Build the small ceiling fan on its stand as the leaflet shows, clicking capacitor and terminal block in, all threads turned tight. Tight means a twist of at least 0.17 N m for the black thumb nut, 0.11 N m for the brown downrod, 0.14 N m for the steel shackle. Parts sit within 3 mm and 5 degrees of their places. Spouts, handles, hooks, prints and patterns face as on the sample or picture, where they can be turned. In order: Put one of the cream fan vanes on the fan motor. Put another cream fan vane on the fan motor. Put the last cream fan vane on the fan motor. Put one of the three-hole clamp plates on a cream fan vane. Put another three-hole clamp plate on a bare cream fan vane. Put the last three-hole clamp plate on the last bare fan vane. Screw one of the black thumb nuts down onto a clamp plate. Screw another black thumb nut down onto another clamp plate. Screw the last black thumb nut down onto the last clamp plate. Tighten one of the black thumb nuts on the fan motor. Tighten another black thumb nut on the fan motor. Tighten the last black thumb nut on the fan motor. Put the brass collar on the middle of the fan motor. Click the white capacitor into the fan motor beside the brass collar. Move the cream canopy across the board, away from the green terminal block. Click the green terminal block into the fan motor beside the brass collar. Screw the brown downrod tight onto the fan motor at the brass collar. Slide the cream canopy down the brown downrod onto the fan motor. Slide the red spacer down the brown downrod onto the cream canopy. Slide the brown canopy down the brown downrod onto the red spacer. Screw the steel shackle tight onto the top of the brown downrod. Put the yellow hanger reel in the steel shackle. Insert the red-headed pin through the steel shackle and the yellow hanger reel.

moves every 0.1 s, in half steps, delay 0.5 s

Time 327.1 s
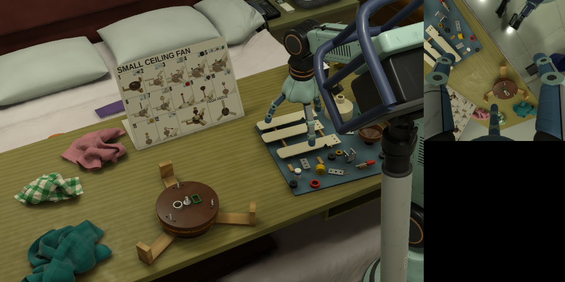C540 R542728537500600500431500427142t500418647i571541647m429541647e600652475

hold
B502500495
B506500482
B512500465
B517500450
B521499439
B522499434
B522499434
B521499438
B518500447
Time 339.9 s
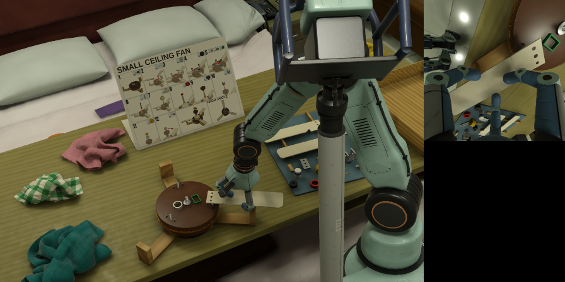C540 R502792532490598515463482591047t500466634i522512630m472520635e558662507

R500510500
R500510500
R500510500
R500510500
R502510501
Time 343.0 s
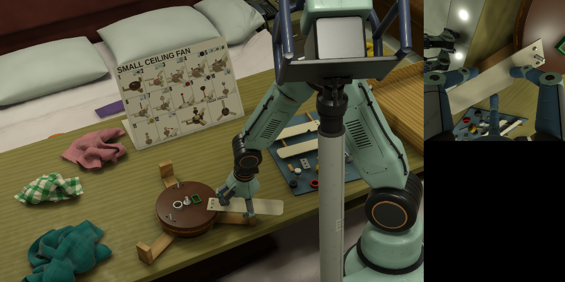C540 R502799531491598516463482591062t500461640i533519640m466519640e553665509

R545470587490562503500m499500500
R553488603491568501500
R558496612494572500500
R558498612494572500500
R559504610496572500500
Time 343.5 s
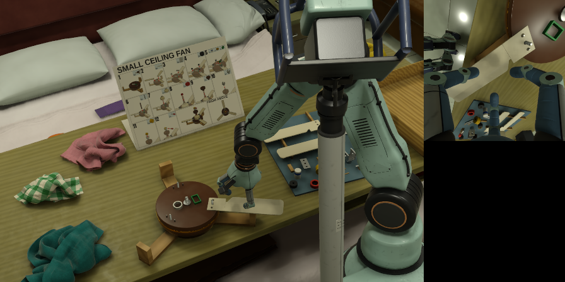C540 R505789538493599515480484597060t500462640i533519640m468519639e561661508

R558508612496572499500
R558514612499570497500
R558520612500572496500
R558524607500570496500
R558528607502570494500
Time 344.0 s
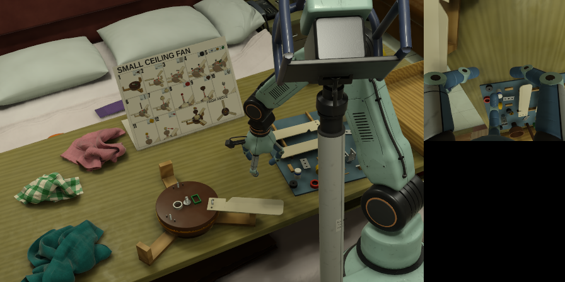C540 R520788567499600509544492589060t500462640i533519640m467519639e564664519

R557534609502572494500
R556536607503572493500
R553536599505570493500
R548534590507570492500
R538530576507570492500
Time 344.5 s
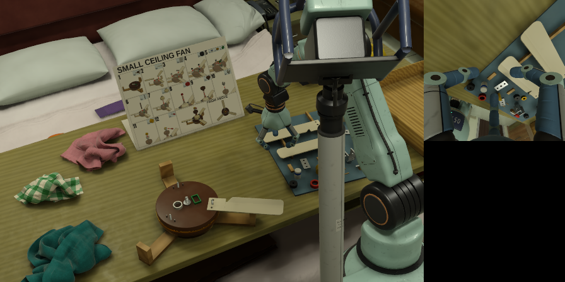C540 R536793597507600504590492543060t500462640i533519640m467519639e564675537

R531524562508570490500
R521518543508566490500
R512512529507558492500
R507506516505538493500
R504504506503518497500
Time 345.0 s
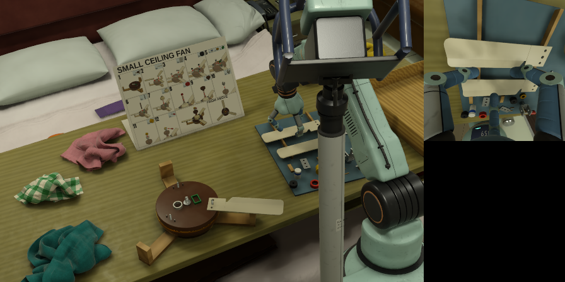C540 R549801622514599500596486477060t500462640i533519640m467519639e566692555

R501500503503506499500
hold
R500500500500502500500
hold
hold
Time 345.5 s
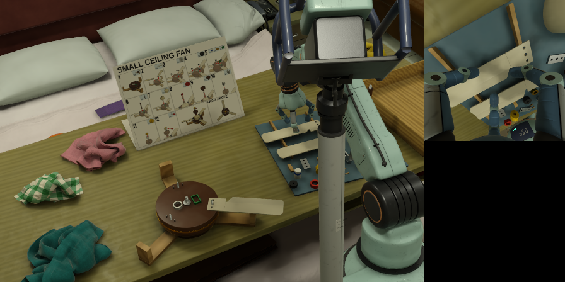C540 R553804630519598497577483438060t500462640i533519640m467519639e565701560

R500508500
R500516500498500499500
R500520500498502499500
R498518499
R500514500
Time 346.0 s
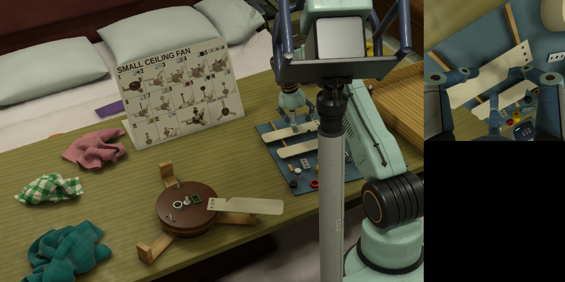C540 R553804630519598497575483437060t500462640i533519640m467519639e565701560

R500510500
R500506500
hold
Rm500500501
Rt500499500
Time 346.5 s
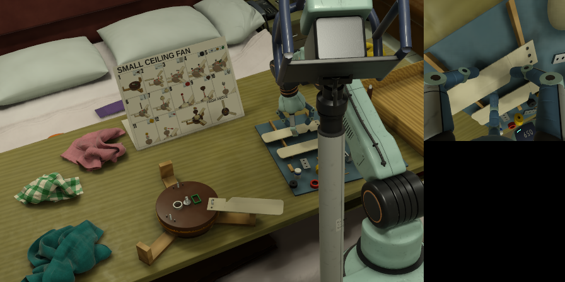C540 R553808630520598496575482436060t500462640i533519640m467519639e565704562

Ri495497494m501500500
hold
Ri496497494
Rt500501500i500500501
Rt500504499i498499501m504497499
Rt500506498i496498500m506496498
hold
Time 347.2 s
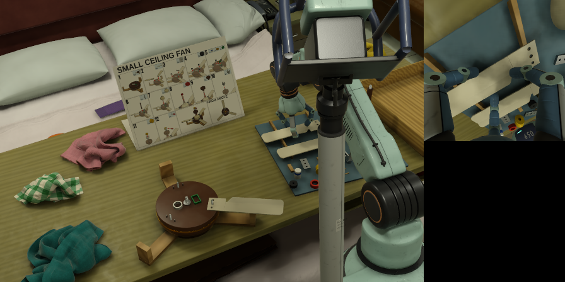C540 R553809630520598496575483436058t500461640i529517636m467519640e565704562

Rt500505498i497498498m506496498
Rt500505497i497498496m506495495
Rt500505496
Rm505495496
R500498500
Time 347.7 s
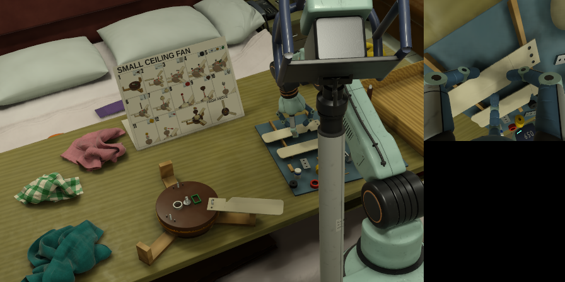C540 R553809630520598496575483436052t500464639i526515634m469519639e565704562

R500480500t500505497i499500500m505495497
R496460499500496500500
R484452491499474502500
R470454484499450502500t500506497i499499500m505494496
R452468474500434500500
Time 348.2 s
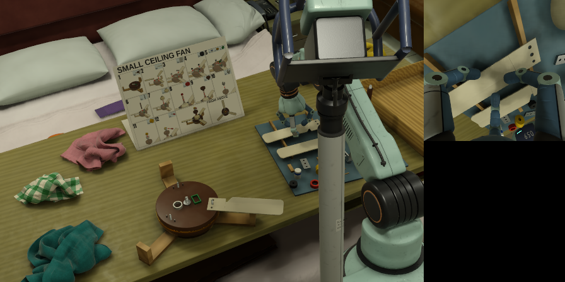C540 R553809630520598496575482436048t500465636i522513631m472519636e565704562

R440482467498428499500
R432490464498426499500
R431494463499424502500
R431494462499426502500
R433494462500426500500
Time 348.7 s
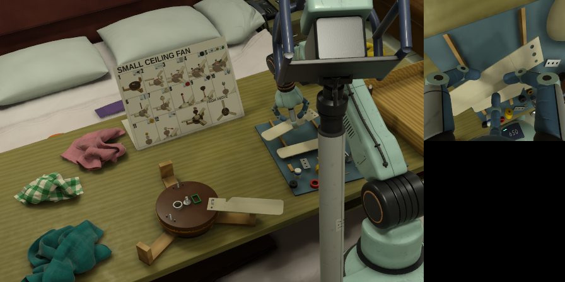C540 R547799626519598503592483463046t500466635i521512631m472520635e563695556

R432494464498426499500
R432494464497426501500
R432494464497428501500
R433494462499428502500
R433494462499426502500
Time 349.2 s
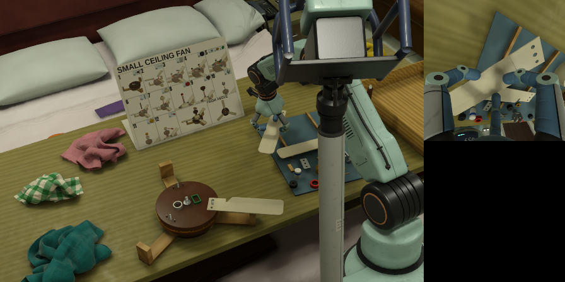C540 R528797616514598514593482532046t500466635i521512630m472520635e557687546

R432496464498424499500
R434494467498426499500
R434494465499426502500
R432494464499424502500
R434494465498426499500
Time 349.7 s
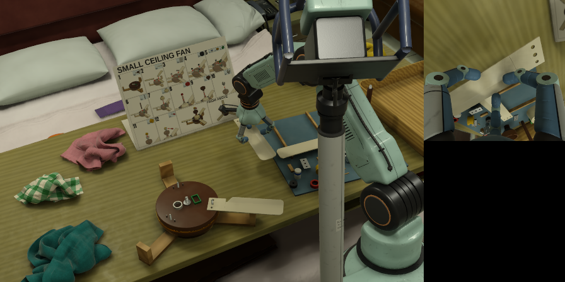C540 R510795606501598519551483584046t500466635i521512630m472520635e552683540

R432496464498426499500
R432496464499426502500
R432494466499426502500
R432494466500426500500
R432496464500424500500
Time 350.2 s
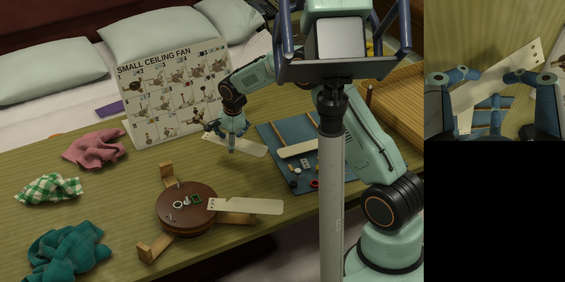C540 R491794596490598515484483597046t500466635i521512630m472520635e548684536

R432496464498424499500
R434494467498424499500
R437496468500426500500
R442496472499424502500
R448496475499426502500
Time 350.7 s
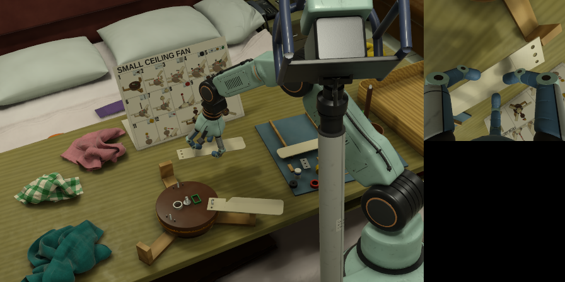C540 R472792586482598505425483564046t500466635i521512630m472520635e541688535

R453498477500426500500
R459498479500426500500
R465498484499426502500
R473498487499426502500
R480498490502430501500
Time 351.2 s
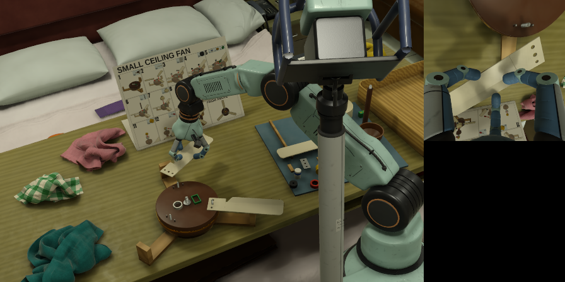C540 R456791577484598492401484500046t500466635i521512630m472520635e531699535

R486500492502438501500
R491500496500458500500
R496500499500480500500
hold
R500498500500498500500
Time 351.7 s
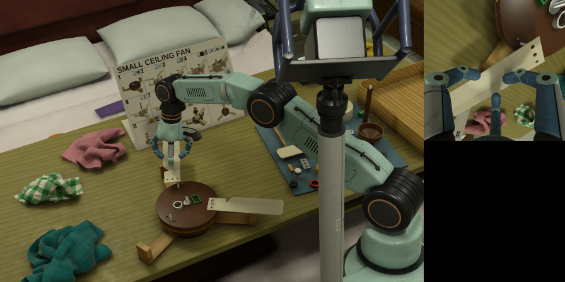C540 R448790573492598484424484437046t500466635i521512630m472520635e523713535

hold
hold
R500500500
hold
hold
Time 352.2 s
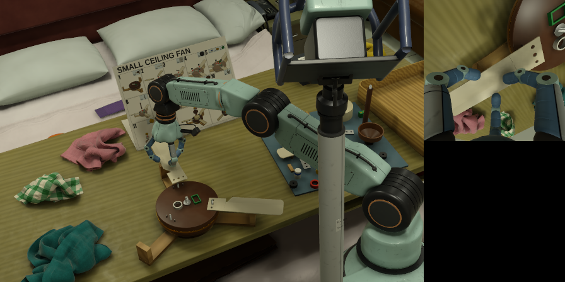C540 R447790572496598483439484422046t500466635i521512630m472520635e521718535

R496504499502500505500
R496508499505502509500
R499508497
R501508498
R500508500
R500508500
R500508500
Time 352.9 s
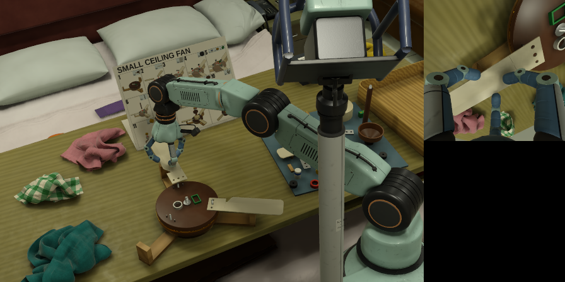C540 R446791572493598484439483422046t500466635i521512630m472520635e522715535

R500510500
R499510502
R500510500
R500510500
R500510500
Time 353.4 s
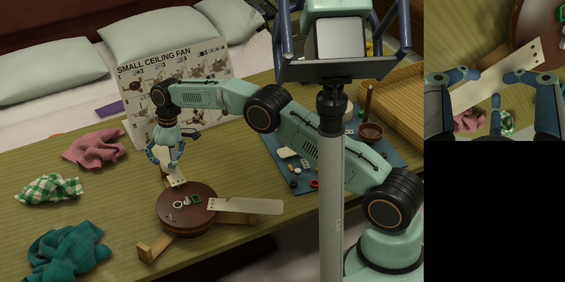C540 R446793572492599485439483423046t500466635i521512630m472520635e522714535

R500510500
R500508500
R500506500
R500504500
hold
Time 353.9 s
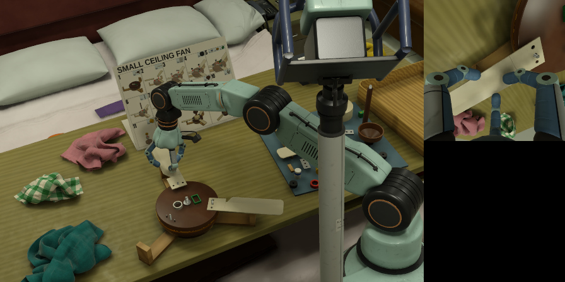C540 R446796572492599485439483423046t500466635i521512630m472520635e521716535

hold
R500500500
hold
Rt500506497m505494496
Rt500504500i503502503m503495499
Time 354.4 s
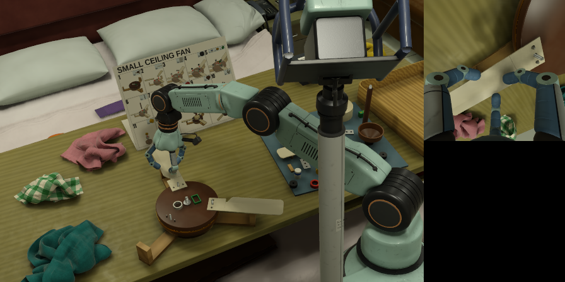C540 R446798572492599485439483423046t500466635i521512630m472520635e521716535

Rt500500504i508505507m499497503
Rt500497505i511506509m496499505
Rt500496504i509505506m495499504
Rt500493503m494499503
Rt500495501m495499503
Rt500500498
Rt500504497m499499500
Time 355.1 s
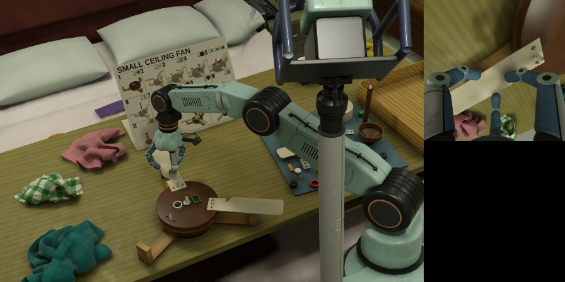C540 R446798572492599485439483423052t500465637i528516637m471520637e521716535

Rt500503499m502500499
Rt500501501
Rt500500502
Rm502499499
Rt500500501
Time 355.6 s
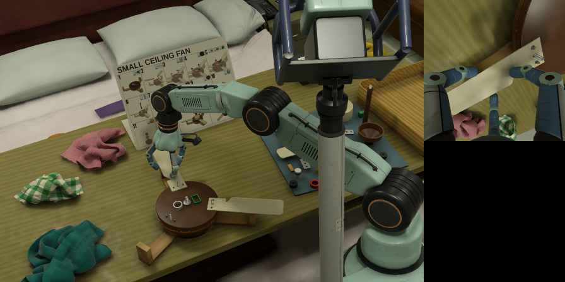C540 R446798572492599485439483423062t500461638i532519639m465519641e521716535

hold
R500498500
R500482500m502498499
R507466503500504500500
R537470510498518499500m500499500
R567482521497532497500m499500501
R594494529496540494500m499501501
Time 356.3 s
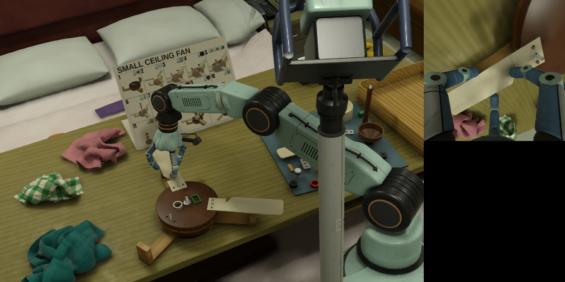C540 R446798572492599485439483423061t500461640i532519639m467520640e521716535

R606504532496540494500
R613508535496540494500
R613508535496540494500
R614508533496542494500
R612508532496540494500
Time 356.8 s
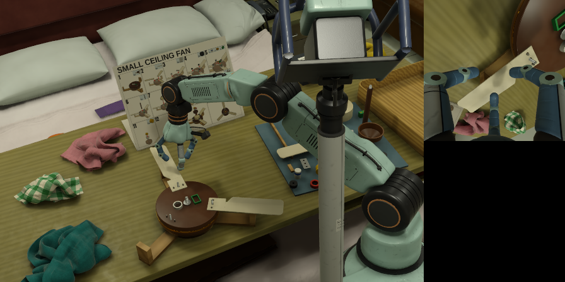C540 R459793576491598485424483437060t500462640i532519639m467519640e530703537

R611508534496540494500
R611508534496540494500
R613508535496540494500
R613510535496540494500
R613510535496542494500
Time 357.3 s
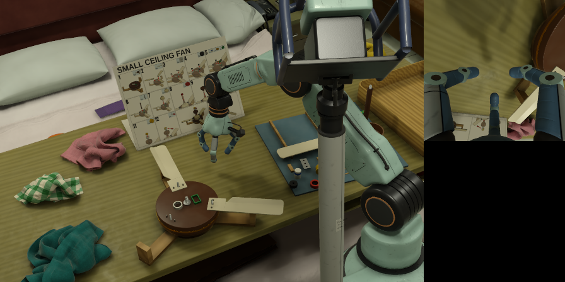C540 R489795585489598485405485471060t500462640i532519639m467519640e546689541

R613510535496542494500
R613508535494540493500
R610508531494540493500
R603508528496540494500
R593508527496540494500
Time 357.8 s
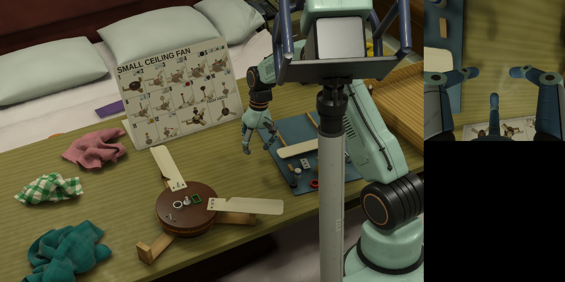C540 R520798595488598486401489510060t500462640i532519639m467519640e560683545

R575510524496540494500
R557512519496538494500
R535516510495526496500
R514520503497514497500
R504516501
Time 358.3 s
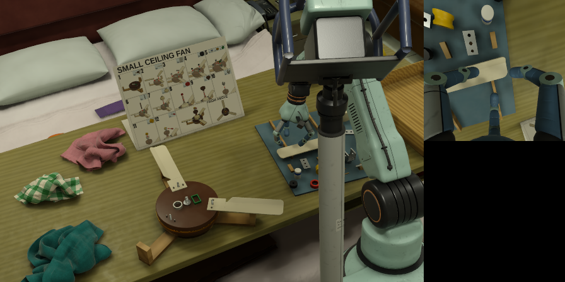C540 R548800604487598486412495547060t500462640i532519639m467519640e573683549

R500506500
R500502500
hold
hold
hold
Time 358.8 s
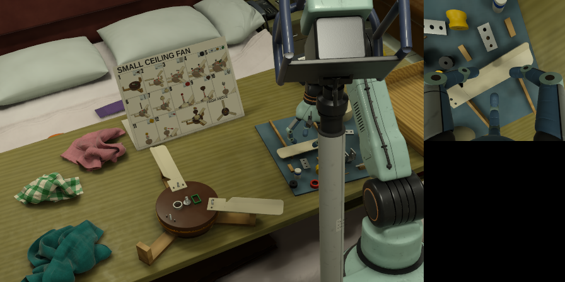C540 R557804606487598485423500564060t500462640i532519639m467519640e577685553

hold
R500508500
R500516500
R500520500501500503500
R500520500
R501516498500500500500
R500510500
hold
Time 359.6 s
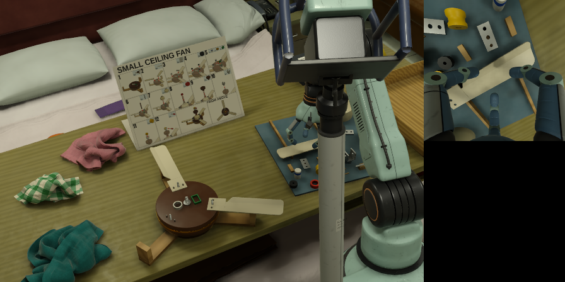C540 R557805606487598486423500564060t500462640i532519639m467519640e576686553

R500502500
hold
Rt500500499
Ri496498494
hold
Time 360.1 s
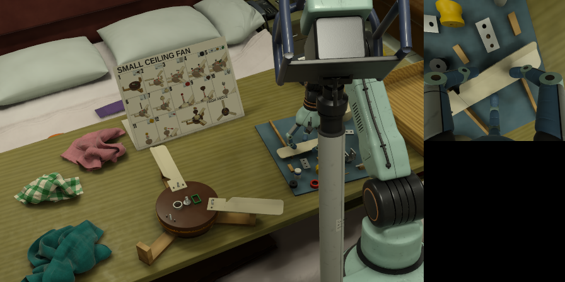C540 R557809606487598486423499564060t500462640i532519639m467519640e576688555

Ri496498494
Rt500501500i500500501m501499500
Rt500505499i498498501m505497499
Rt500506499i496498501m506496498
Rt500506498i495497498m506496497
Rm505495497
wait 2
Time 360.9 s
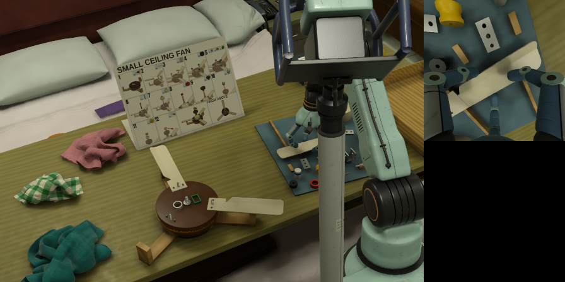C540 R557809606487598486423499564057t500462639i529516635m468519640e576688555

R500480500m503496499
R495460496
R475444481500496500500t500506495i498499497m505495495
R454442460500492500500
R430452439500490500500
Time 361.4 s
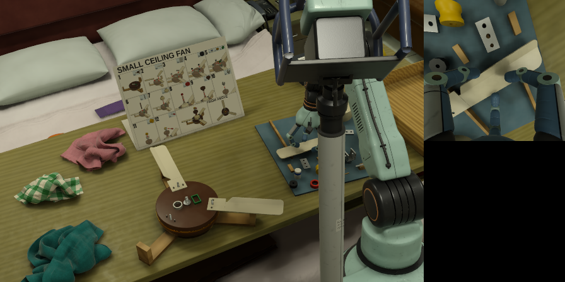C540 R557809606487598486423499564050t500464639i524514633m471519638e576688555

R413466426498490499500
R405474421498490499500
R405476419500488500500
R407476420500488500500
R405476419498490499500
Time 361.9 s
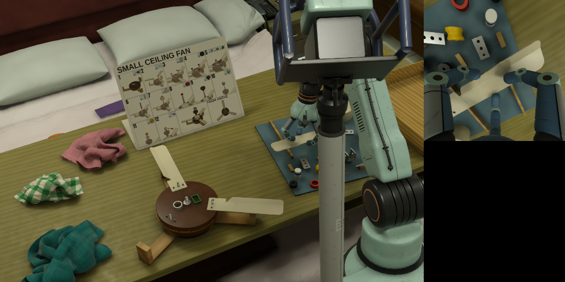C540 R548797598487598486420498560048t500466636i522513630m471520636e573678545

R405478419498490499500
R405480419500488500500
R405480419499488502500
R404484418499490502500
R405488419500490500500
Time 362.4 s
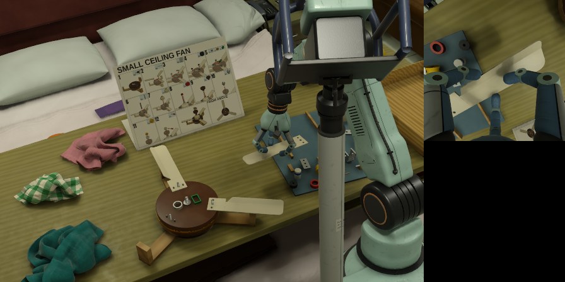C540 R523790576490598485415500552048t500466635i522513630m471520636e564671532

R405490419498488499500
R405494419497488501500
R405496419499490502500
R405498419500490500500
R405502419500490500500
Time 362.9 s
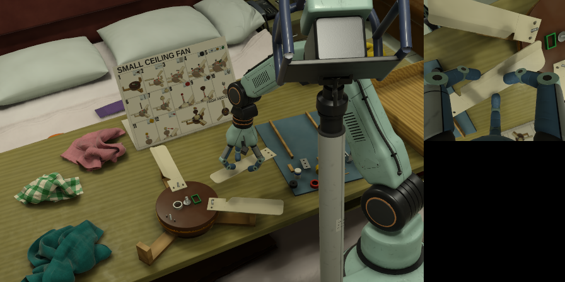C540 R497785553492598484410500543048t500466635i522513630m471520636e555670522

R407506420499490502500
R404506416499488502500
R406506417500488500500
R407506420500490500500
R412506424499490502500
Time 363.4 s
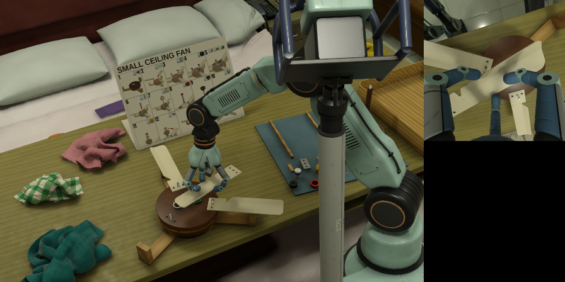C540 R472784531495599483406501533048t500466635i522513630m471520636e541675515

R418506430499490502500
R434508443499490502500
R448510453500490500500
R468514472500492500500
R486520488
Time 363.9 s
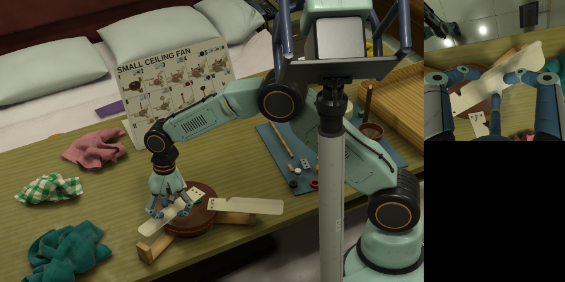C540 R447786508497599483403501523048t500466635i522513630m471520636e525686506

R496516499499498502500
R500508500
hold
hold
hold
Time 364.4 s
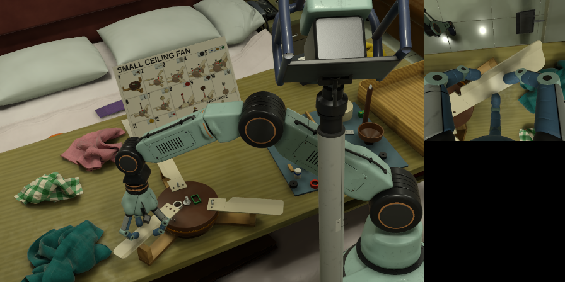C540 R435789498499599483401501516048t500466635i522513630m471520636e516696501

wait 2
R501506498505498504500
R503512497510496508500
R503510497508498507500
R501508498
R500508500
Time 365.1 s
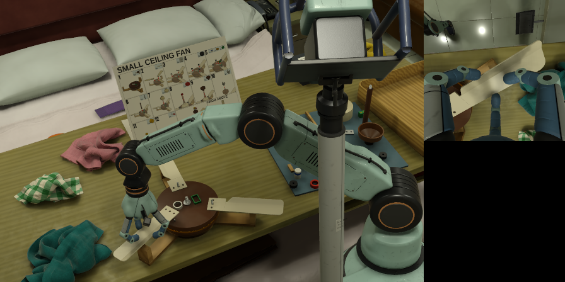C540 R435790498498599483401501516048t500466635i522513630m471520636e515696501

R500508500
R500508500
R500510500
R500510500
R500510500
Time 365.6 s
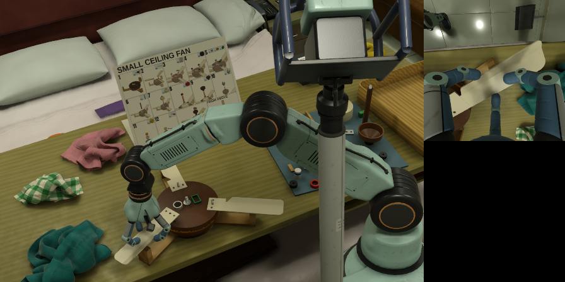C540 R435793497494599487401496514048t500466635i522513630m471520636e516694500

R500510500
R500510500
R502510501
R502508501
R500506500
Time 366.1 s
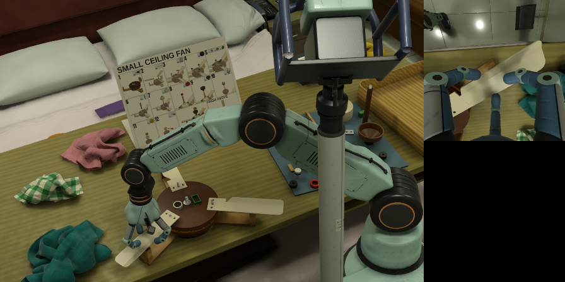C540 R435796497494599487401496514048t500466635i522513630m471520636e516696500

R500504500
hold
hold
hold
R500500500t500504499i501500502m505494498
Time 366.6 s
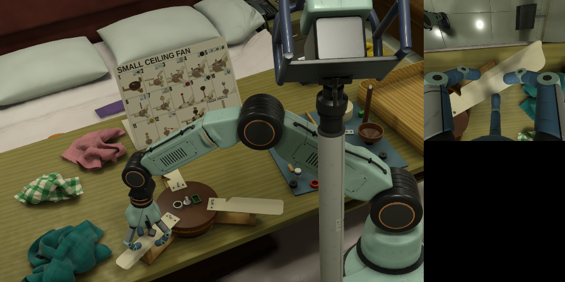C540 R435798497494599487401496514048t500466635i522513630m471520636e515697500

Rt500502501i505503505m501496500
Rt500499503i509505508m498498503
Rt500498503i510506508m496499504
Rt500497502m496498504
Rt500496501m495498503
Rt500499499
Rt500502497m498498501
Rt500504496
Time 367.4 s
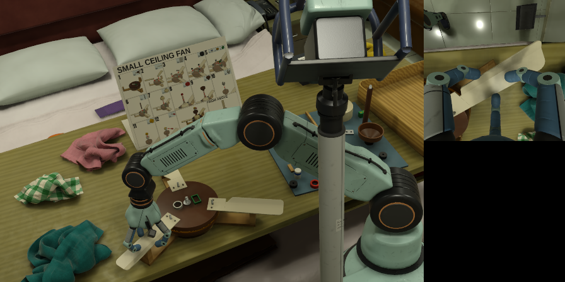C540 R435798497494599488401496514053t500464638i528516636m470520637e515697500

hold
Rt500502499m501498500
hold
Rt500501501m502498499
R500492500t500501501
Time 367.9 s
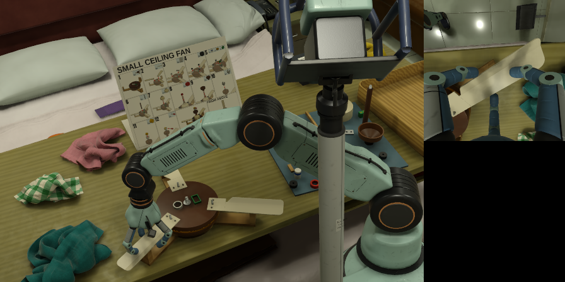C540 R435799497494599488401496514061t500462637i533519640m465520641e515697500

R500478500t500502502
R500476500m502498499
R500488500t500499502m501500499
Rt500498502
Rt500498501m500501500
